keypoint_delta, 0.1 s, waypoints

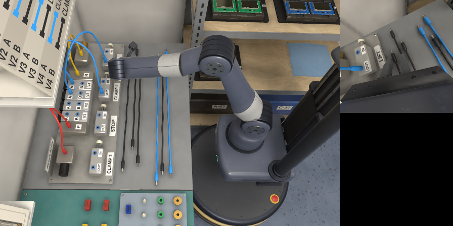R -118 1027 776, 9 76 64, 99 0 -14, 23. Base. Camera 1073, 3 88 48, 100 -4 0

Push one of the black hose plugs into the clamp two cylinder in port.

R505513504479482516479482528 B500500500
